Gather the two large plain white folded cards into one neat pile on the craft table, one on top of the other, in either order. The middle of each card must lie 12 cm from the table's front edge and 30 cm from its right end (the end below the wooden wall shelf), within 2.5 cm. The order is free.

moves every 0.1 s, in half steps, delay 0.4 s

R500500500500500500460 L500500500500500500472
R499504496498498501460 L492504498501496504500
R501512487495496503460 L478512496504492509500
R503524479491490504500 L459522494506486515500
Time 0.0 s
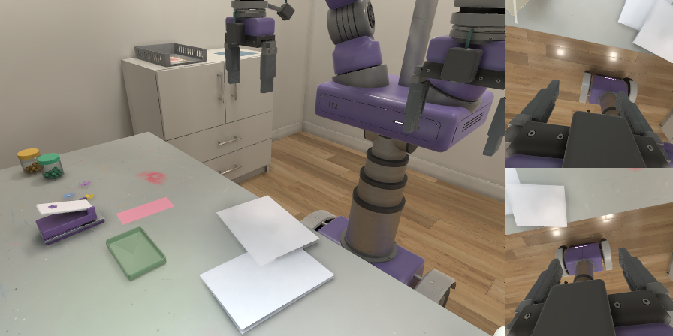C528 R501540425500600500433500574094e532447484 L570543359500600500433500575094e623447397

R502536467486486507500 L443532490507480522500
R502542460482484510461 L433534490508476526500
R504544456481482511500 L431534487507474529500
R504546456481480511500 L431534487507474529500
R502546457480480509500 L432534488509476528500
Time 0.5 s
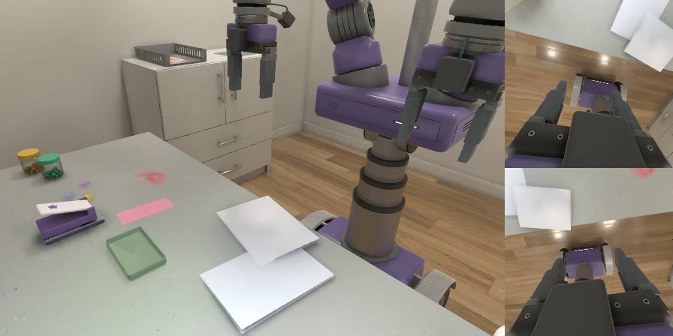C528 R501544422497600495429502571074e532448483 L564546358491600503428492569066e621448395

R502544457481482508500 L433534487509476528500
R504544456482482510500 L432534486507474529500
R506544455481482511500 L432534486507474529500
R504544456481482511500 L432534486509476528500
R504544459481482511500 L432532486509476528500
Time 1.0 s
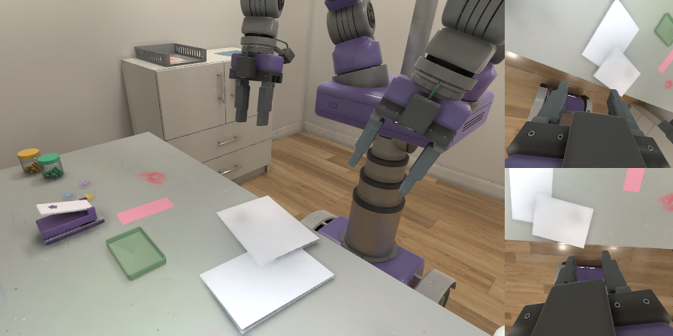C528 R502558409491596474417507555042e528453477 L543557354462593506419464546066e615458385

R505544458480482509500 L432532486507474529500
R507544457480480509500 L434532484507474529500
R504544456481482511500 L434532484509476528500
R502546460481482511500 L437534485509476528500
R500550461481482511500 L441538484507474529500
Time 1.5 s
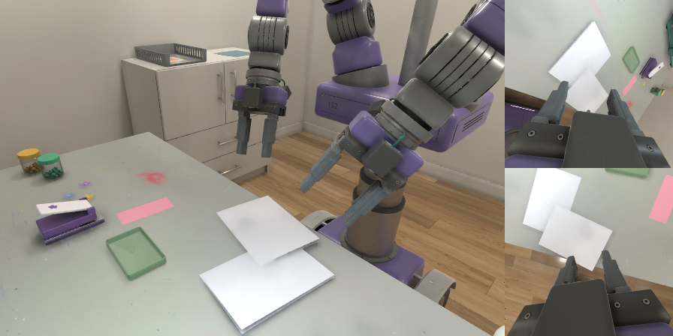C528 R503571396488589455408507538042e526460468 L524566350439579500423440523066e612472375

R492558467482482510500 L450546483507474529500
R486564473481482508500 L462558480507476529500
R486556483486486507500 L474556479507478524500
R490538490489490505500 L484544484505484518500
R494520494 L492524491502490511500
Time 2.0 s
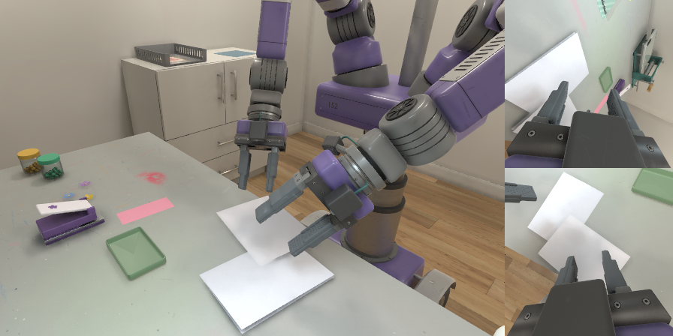C528 R504584385489578438402503520042e522474457 L508577345422561489438421500066e613497365

L496510498501496504500
L498502501499500503500
R500500500
hold
R500504500 L498502501
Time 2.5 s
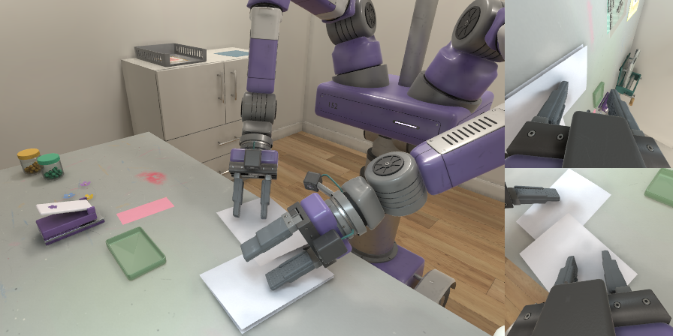C528 R501594382492572431401500512042e517485455 L503587342416550481451414489066e617520363

R500508500 L498508501
R500510500 L500510500
R500512500 L500512500
R500512500 L500512500
R500512500 L500512500
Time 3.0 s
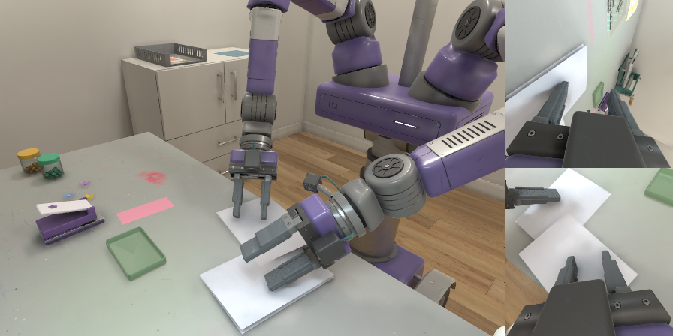C528 R501595382492572431401500512042e517486455 L503588342415550481451413489066e618521363

R500500500 L500500500
hold
hold
hold
hold
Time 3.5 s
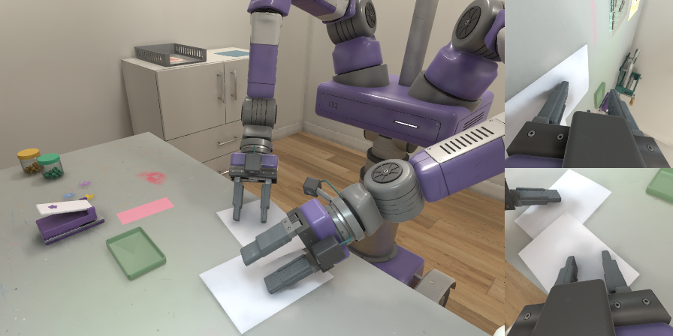C528 R501596383492572431401500512042e517487454 L504589342415550481452413489066e618523363

hold
R500502500 L500502500
R500508500 L502508499
R498512501 L501512497
R500500500 L499500498
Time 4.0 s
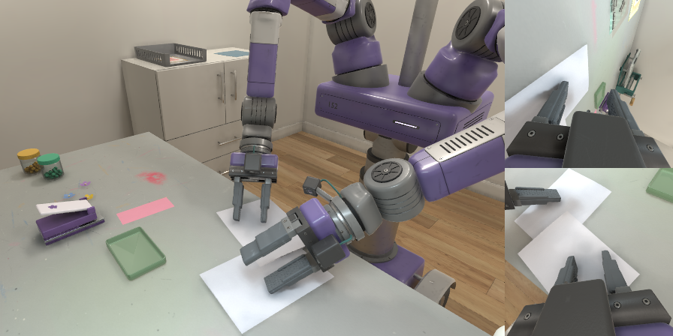C528 R501596382492572431401500512042e517487454 L504589342415550481451413489066e618522363

hold
hold
hold
hold
hold
R498504501 L500504500
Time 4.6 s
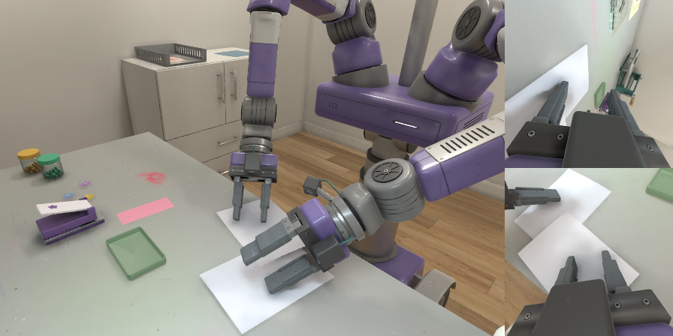C528 R501596382492572431401500512042e517487454 L503589342415550481451413489066e618522363

R498506504 L500506500
R492506513
R483506528500502500500
R470506549500506500500 L500506500
R460506566503508501500 L501506502
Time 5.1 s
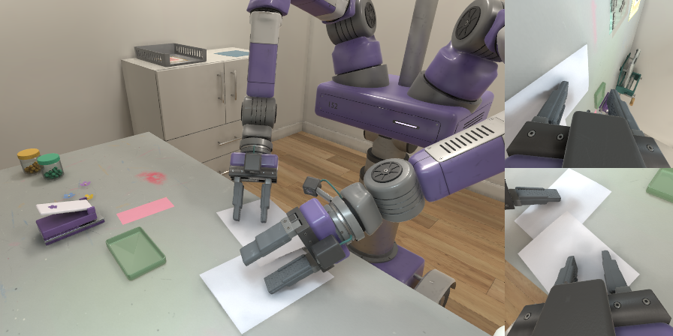C528 R501596382492572431401500512042e517487455 L504589342415550481451413489065e617523363

R453506580503508501500 L503506512
R445506590502508499500 L510506525
R443506594502510499500 L517506546
R443506594502512499500e471494553 L524506564
R443506594502512499500e474496551 L530506576
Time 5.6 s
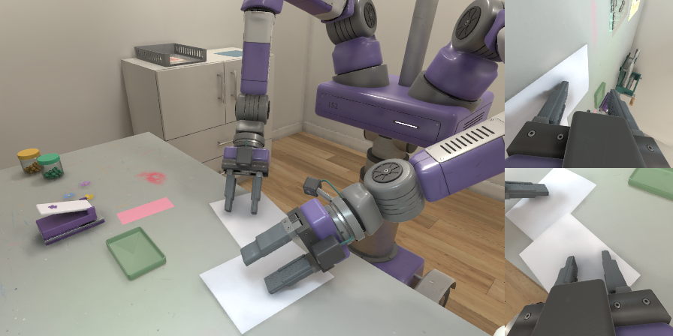C528 R494596394488572431401500516042e512485462 L504589342415550481452413489065e618523363

R441506595502514499500 L532506582
R441506595500518500500 L528506580
R441506595502522499500 L525506572
R443506587502526499500 L520506554
R446506578502530499500 L515504536
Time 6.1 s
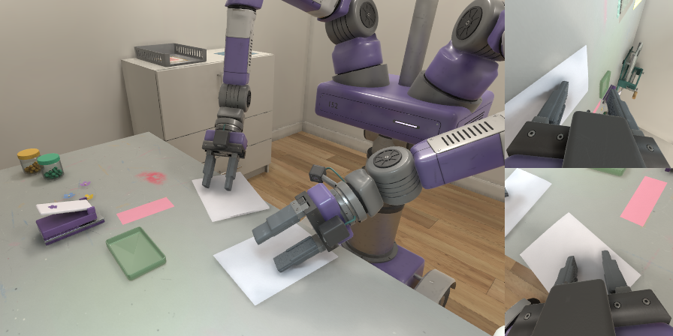C528 R479596418482572433403500526042e504483478 L510589357415549481452413489065e625524362

R452506564502532499500 L512490521
R455506552502534499500 L517476510500500500500
R459506540502536499500 L539470512497500507500
R462506533502538499500 L565476521497502514500
R465506524502538499500 L581484527496502519500
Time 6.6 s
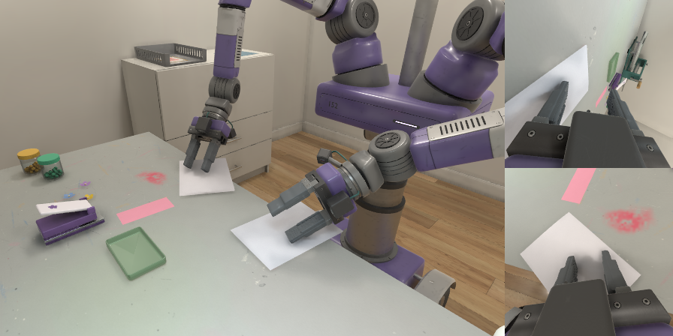C528 R464596441467571438412500548042e501482488 L515589372415550481452413489066e628524362

R466506514502538499500 L588492530496500522500
R467506505502538499500 L589496532497500524500e634580559
R470506501502538499500 L588500530496502522500e634582581
R473506492502538499500 L577520525494502523500e623594607
R472506483500538500500 L560542520494502523500e601612635
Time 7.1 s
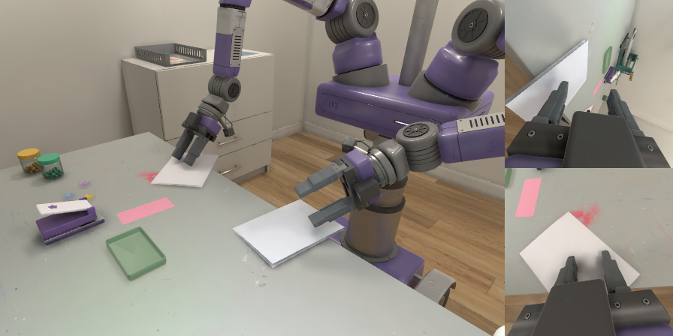C528 R454596449450572451430500572042e502482485 L529583376411542480459409491066e644528364

R475506474500534500500 L523564509496502519500e552628641
R481506469502530499500 L487572499497500514500e499626626
R488506467502522499500 L457548490e462578555
R493506471500514500500 L443518488e447526478
R496506483500508500500 L447504490e451500453
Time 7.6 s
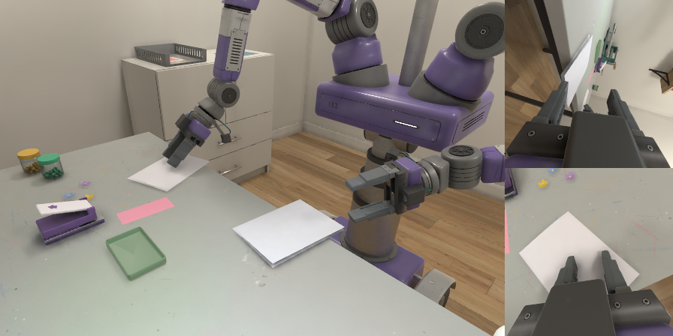C528 R445596447435571474463500593042e508484468 L551588384404518480482402496066e679560397

R500506493 L461502493e463496463
L481500496e481498479
L494500499500500500500e494498492
hold
hold
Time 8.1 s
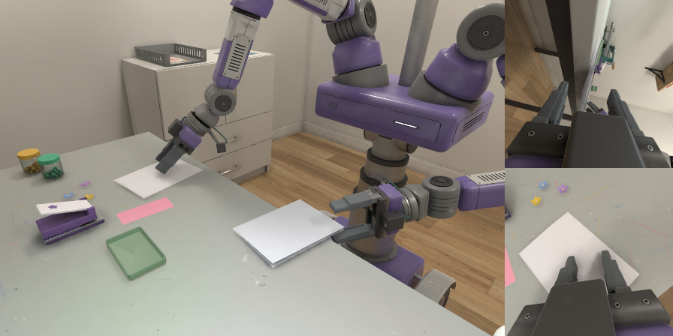C528 R443596441432571484477500597042e514486458 L540597382403514480486401497066e668570398

L500500500500500500460
L500500500500500500460
L500500500500500500460
hold
hold
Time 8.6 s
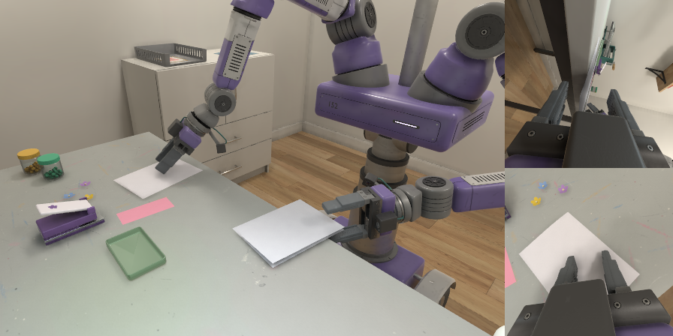C528 R443596441432571484477500597042e514486458 L538597381403514480486401497066e667570397

L497500499500500500460
L497500499500500500461
hold
hold
L500502500
hold
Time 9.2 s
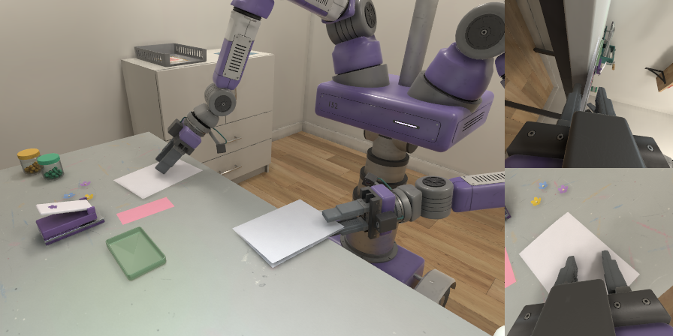C528 R443596441432571484477500597042e514486458 L538597381403514480486401497026e667570397

L500500500
hold
hold
hold
L500484500
L500466500
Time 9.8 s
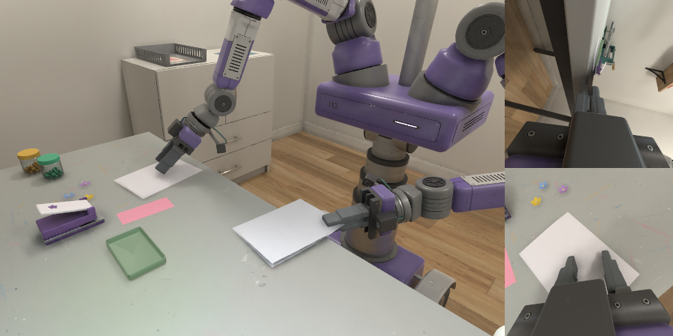C528 R443596441432571484477500597042e514486458 L538597381403514480486401497005e667570397

L500448500
L500436500
L497442499
L497458499
L498478501
hold
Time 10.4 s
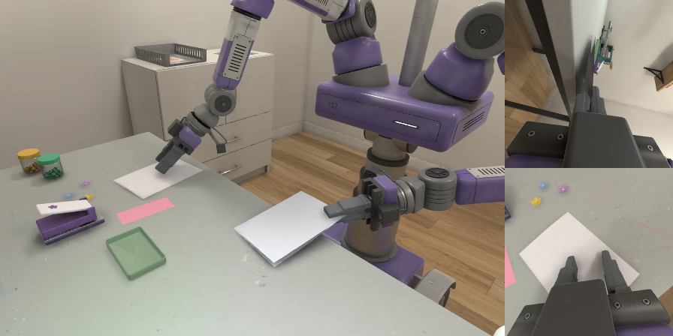C528 R443596441432571484477500597042e514486458 L538588381403514480486401497005e667559387

hold
hold
R502486499 L488500508
R502464499 L474500518500498500500
R496434498500494500500 L455500530500494500500
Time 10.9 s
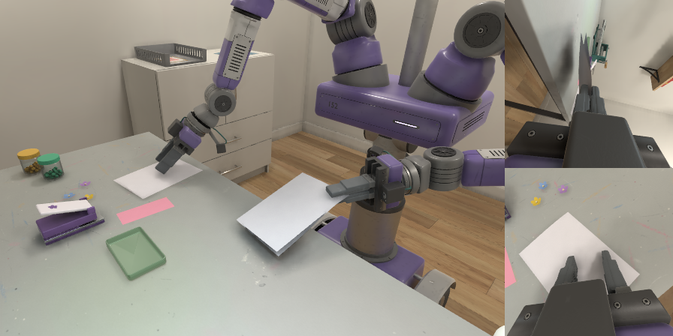C528 R443596441432571484477500597042e514486458 L538580382403514480486401497005e667554382

R494422494499486498500 L442500542500494500500
R489446488499478498500 L431500552500494500500
R486480483500470500500 L426502555500492500500
R483494482500464500500 L424502556502492499500e388518491
R485494481500464500500 L424500556500492500500e374492482
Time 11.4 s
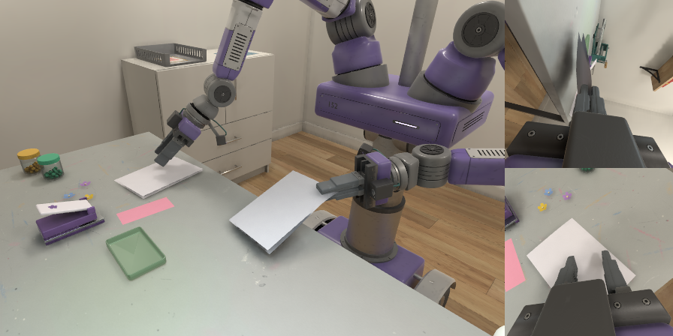C528 R442585440433572482474500596042e516476463 L531580386404514477487401497005e656558379

R486494483500464500500 L426500555500494500500e366478487
R488496482500464500500 L426500555500494500500e365472497
R486498483499464498500 L426500555499492498500e364468510
R488496482499464498500 L426500555499492498500e367464525
R487496485498466501500 L426500555500494500500e374458535
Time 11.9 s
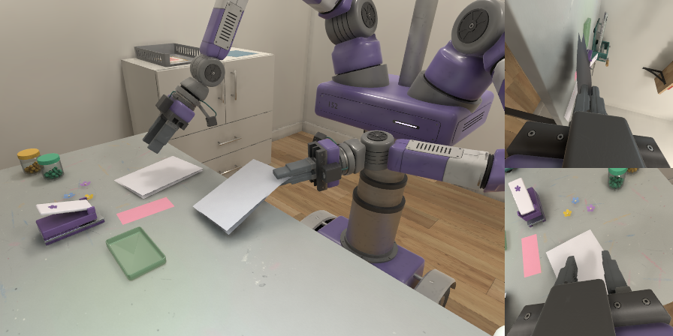C528 R439580436440572465449500586042e509474476 L512580400405514471487401496005e631562377

R489496483498466501500 L428498554500494500500e380456547
R487496485500466500500 L428498554500492500500e388454556
R485492486500466500500 L427500557502492499500e393450567
R487492485498464501500 L427500557502494499500e403450578
R487492485498464501500 L426500555500494500500e414452587
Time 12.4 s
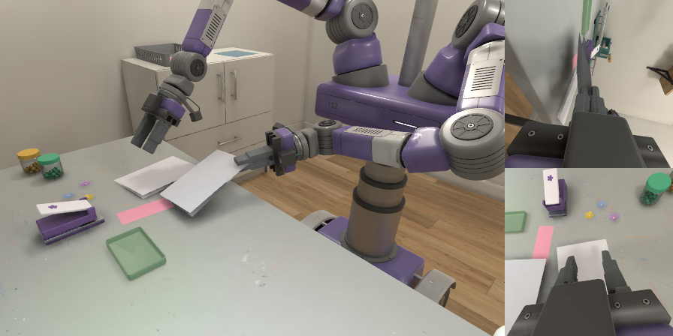C528 R435579431457572446422500562042e497486503 L490581416408514464487401496005e588550384

R487492485497464499500 L428508554500494500500e425462597
R492494484497466499500 L434520552500494500500e444478599
R494496487500472500500 L455538540e463494585
R498498489500480500500 L476552526e478506568
R498512494500490500500 L491548511e488506547
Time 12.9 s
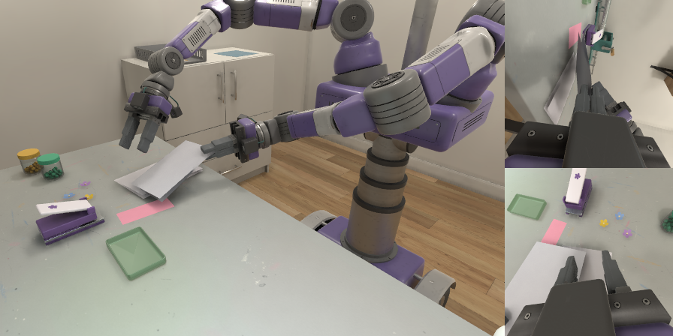C528 R431578427477572435406500533042e493511517 L469581431410513458488401494005e562538407

R499530496 L498536504e492502532
R500552500 L500520500
R500568500
R500564500 L501502502
R500548500
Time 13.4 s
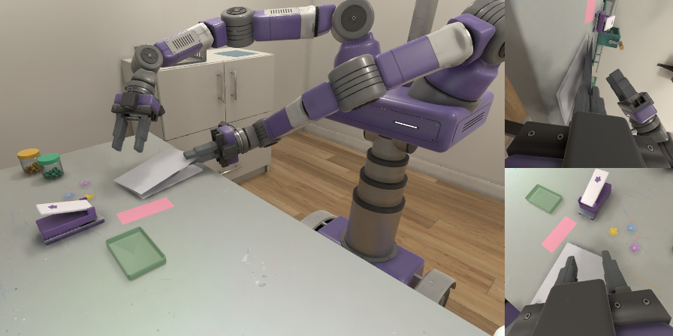C528 R430579425490572431401500514042e492520511 L460591439411513456488401494005e556538425

R500532500
R499524498 L500500500
R501514497
R500506500
hold
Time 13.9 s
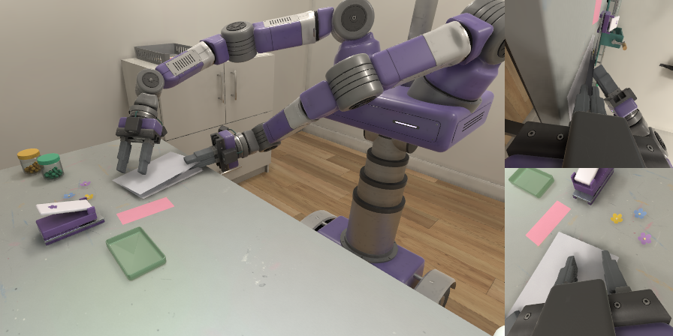C528 R430593425490572431401500515042e493528508 L460593439411514456488401494005e556538425

hold
L500500500500500500511
hold
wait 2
L500500500
hold
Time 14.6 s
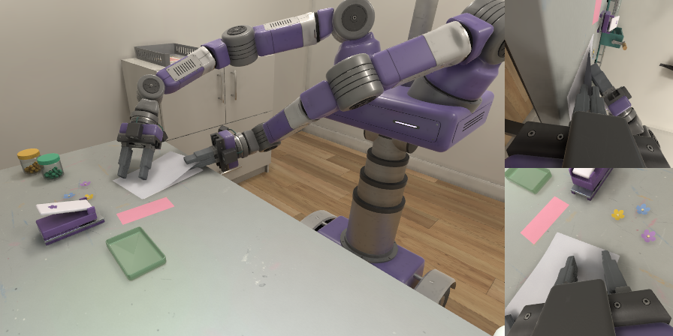C528 R430596425490572431401500515042e494530507 L460593439411514456488401494005e556538425

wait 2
L514500507
L533500516
L553496525
L565490531
L555486528
L537488519
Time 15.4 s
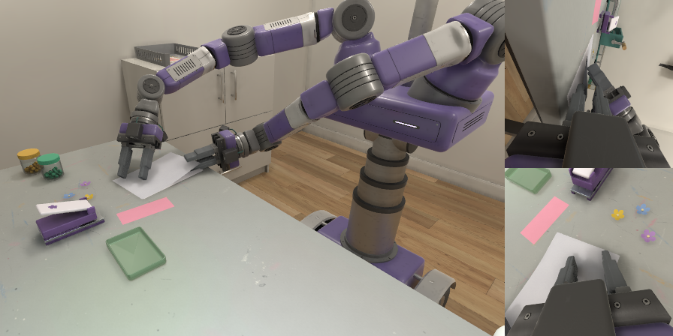C528 R430596425490572431401500515042e494530507 L463593440411514456488401494016e556537424

L518494509
hold
L500500500
hold
R501502502 L499498498500500500540
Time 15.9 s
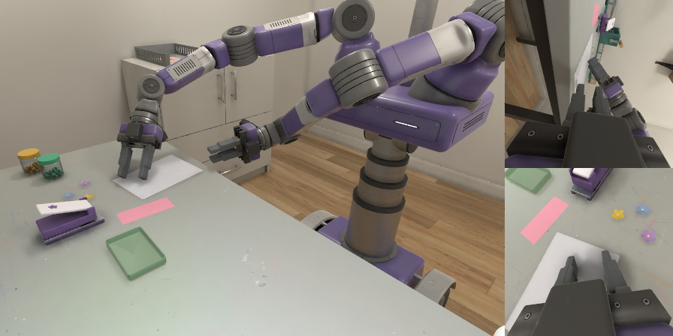C528 R430596425490572431401500515042e494530506 L476590446411514456488401494016e556535421

R501484502 L507492496500500500540
R498462504 L519482492500500500540
R491434523 L535466488500500500540
R484422547 L548454485500500500540
R476424567 L552448484500500500540
R474436573 L549450484
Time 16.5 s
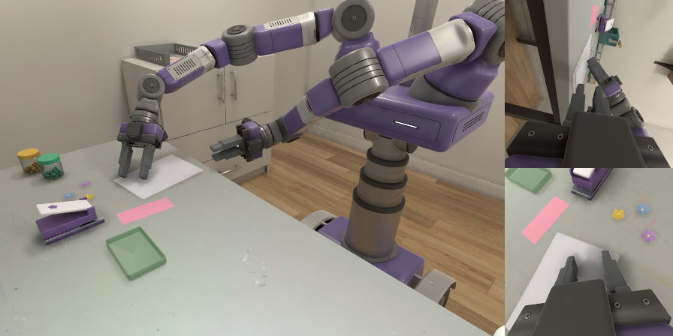C528 R430593425490572431401500515042e493527508 L478589446411514456488401494016e556533419

R478452561 L536460485
R485466542 L523474492
R492484520 L511488495
R497496507
L500500500
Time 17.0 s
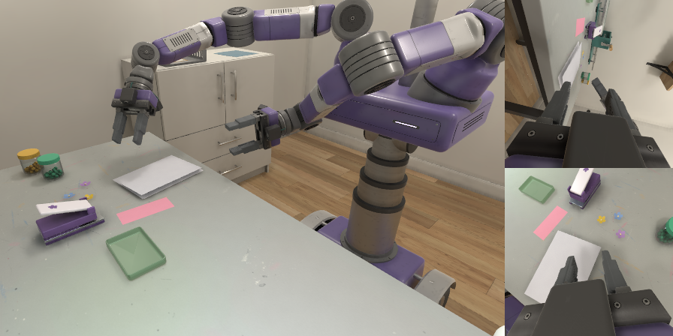C528 R425576438490572431401500515042e493517518 L489577443411514457487401494066e558525409

hold
hold
hold
hold
hold
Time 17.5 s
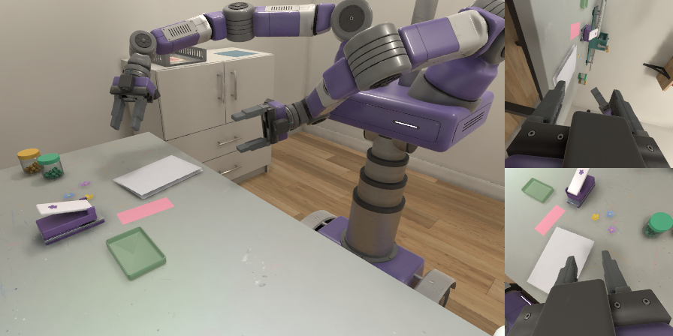C528 R423571444490572431401500515042e493515521 L493574441411514456488401494075e559523407

hold
hold
hold
hold
hold
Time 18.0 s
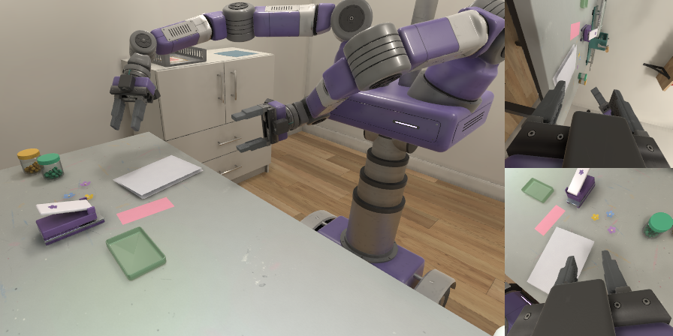C528 R423571444490572431401500515042e493515521 L493574441411514456488401494075e559523407

done
